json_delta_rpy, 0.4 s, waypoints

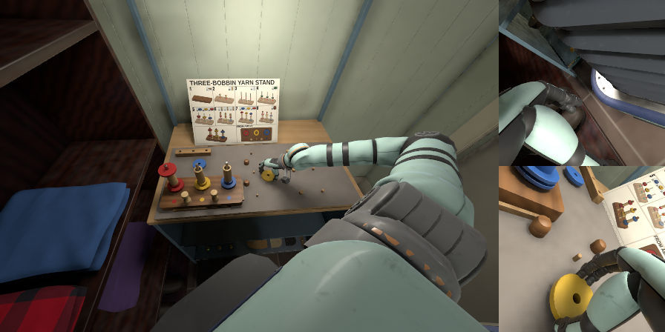R 377 -380 850, 0 0 -100, 97 25 0, 50, tips 13 9 104, 20 71 105, 5 72 105. L 39 246 467, -25 13 -96, -85 44 28, 81, tips 13 10 103, 18 -89 104, 3 -90 105. Base. Head -36 48. Camera 85 -47 1436, 50 -39 -77, -58 -81 3

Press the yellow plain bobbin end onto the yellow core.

{"right": {"position": {"x": 0.0, "y": 0.6, "z": 8.4}, "grip": 0.44, "thumb": {"thumb_x": 0.9, "thumb_y": 19.2, "thumb_z": -3.0}, "index": {"index_x": -1.0, "index_y": -10.2, "index_z": -0.8}, "middle": {"middle_x": 0.0, "middle_y": -10.8, "middle_z": -1.8}}, "left": {"position": {"x": 0.0, "y": -0.1, "z": 0.0}, "rotation": {"roll": 0.0, "pitch": 0.1, "yaw": 0.0}, "thumb": {"thumb_x": 0.0, "thumb_y": -0.1, "thumb_z": 0.0}}, "base": {"forward": -0.2, "left": -0.1, "turn_left": 0.0}}
